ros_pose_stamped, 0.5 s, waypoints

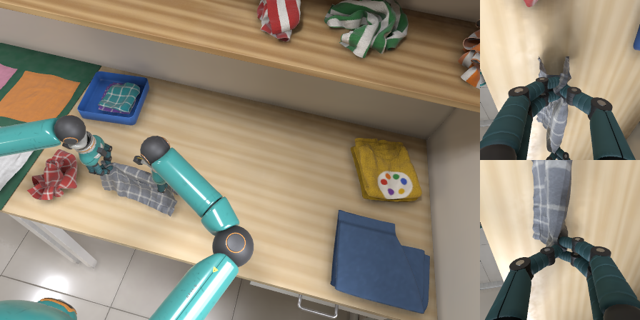R 584 -113 914, 16 5 -99, 99 1 16, 0, tips 0 -4 142, 12 6 144, -12 5 144. L 586 90 914, 17 -5 -98, 98 -1 17, 0, tips 0 6 143, 12 -6 144, -12 -5 144. Base. Camera 143 -402 1842, 53 8 -84, 25 -97 6
right_pose: {position: {x: 0.5836, y: -0.1129, z: 0.9137}, orientation: {x: 0.699, y: 0.711, z: 0.074, w: 0.038}}
right_gripper: {position: 0.0000}
right_thumb: {thumb_x: 0.0000, thumb_y: -0.0037, thumb_z: 0.1423}
right_index: {index_x: 0.0115, index_y: 0.0062, index_z: 0.1444}
right_middle: {middle_x: -0.0115, middle_y: 0.0045, middle_z: 0.1439}
left_pose: {position: {x: 0.5857, y: 0.0905, z: 0.9142}, orientation: {x: 0.709, y: 0.699, z: 0.046, w: 0.077}}
left_gripper: {position: 0.0000}
left_thumb: {thumb_x: 0.0000, thumb_y: 0.0059, thumb_z: 0.1425}
left_index: {index_x: 0.0115, index_y: -0.0059, index_z: 0.1436}
left_middle: {middle_x: -0.0115, middle_y: -0.0052, middle_z: 0.1438}
base: {forward: 0.0000, left: 0.0000, turn_left: 0.000}

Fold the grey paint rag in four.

right_pose: {position: {x: 0.6205, y: -0.1123, z: 0.9342}, orientation: {x: 0.683, y: 0.716, z: 0.128, w: 0.071}}
right_thumb: {thumb_x: 0.0000, thumb_y: 0.0177, thumb_z: 0.1285}
right_index: {index_x: 0.0115, index_y: -0.0112, index_z: 0.1355}
right_middle: {middle_x: -0.0115, middle_y: -0.0111, middle_z: 0.1351}
left_pose: {position: {x: 0.6186, y: 0.0918, z: 0.9356}, orientation: {x: 0.695, y: 0.703, z: 0.079, w: 0.131}}
left_thumb: {thumb_x: 0.0000, thumb_y: -0.0155, thumb_z: 0.1289}
left_index: {index_x: 0.0115, index_y: 0.0107, index_z: 0.1352}
left_middle: {middle_x: -0.0115, middle_y: 0.0109, middle_z: 0.1352}
base: {forward: -0.0003, left: 0.0000, turn_left: 0.000}
